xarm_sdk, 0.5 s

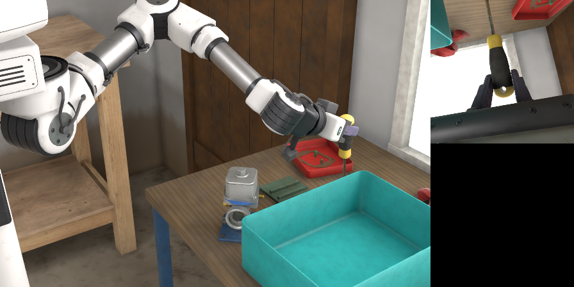R 841 -154 186, 88 16 -44, -17 99 3, 32. Base. Camera 25 -997 758, 44 76 -47, 86 -52 -3
arm.set_servo_cartesian([841.2, -153.6, 186.4, 176.6, 63.7, -173.5])
arm.set_gripper_position(247)
base.move(0.0, 0.0, 0.0)

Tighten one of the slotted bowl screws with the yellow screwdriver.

arm.set_servo_cartesian([839.2, -155.6, 175.9, 179.1, 40.6, -171.2])
arm.set_gripper_position(0)
base.move(0.1, 0.0, 0.0)
